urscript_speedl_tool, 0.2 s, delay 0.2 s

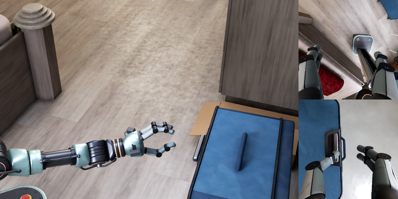R 61 928 1025, 98 -12 16, -13 -99 5, 43, tips 0 -31 145, 12 29 146, -12 29 146. L -466 551 1479, 0 100 0, 41 0 -91, 126, tips 0 75 145, 12 -74 147, -12 -74 147. Camera 1706, 0 60 80, 100 0 0

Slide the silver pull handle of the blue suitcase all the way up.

speedl(in_tool([0.030, -0.065, 0.056, 0.24, -0.60, 0.08]), a=5) # right
rq_move(167) # right
set_thumb([0.000, 0.000, 0.000]) # right
set_index([0.000, 0.000, 0.000]) # right
set_middle([0.000, 0.000, 0.000]) # right
speedl(in_tool([0.000, 0.000, 0.000, 0.00, 0.00, 0.00]), a=5) # left
rq_move(0) # left
set_thumb([0.000, 0.000, 0.000]) # left
set_index([0.000, 0.000, 0.000]) # left
set_middle([0.000, 0.000, 0.000]) # left
